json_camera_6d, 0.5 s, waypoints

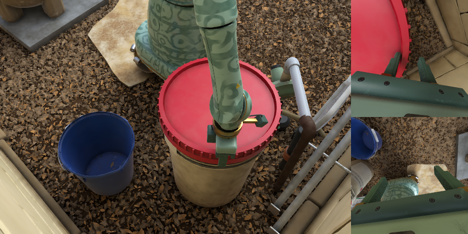R -455 -458 1090, 1 57 82, -71 -58 41, 110. L 125 101 906, 2 61 79, -7 79 -61, 42. Camera 1326, -2 -57 -82
{"right": {"position": [-0.455, -0.458, 1.090], "rotation": [-0.707, 0.585, -0.397, -0.708, -0.578, 0.406], "gripper": 0.110}, "left": {"position": [0.125, 0.101, 0.906], "rotation": [0.997, 0.041, -0.058, -0.068, 0.792, -0.606], "gripper": 0.042}}

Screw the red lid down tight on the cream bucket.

{"right": {"position": [-0.455, -0.457, 1.089], "rotation": [-0.706, 0.586, -0.398, -0.708, -0.578, 0.405], "gripper": 0.110}, "left": {"position": [0.126, 0.084, 0.894], "rotation": [0.996, 0.053, -0.065, -0.082, 0.794, -0.602], "gripper": 0.045}}
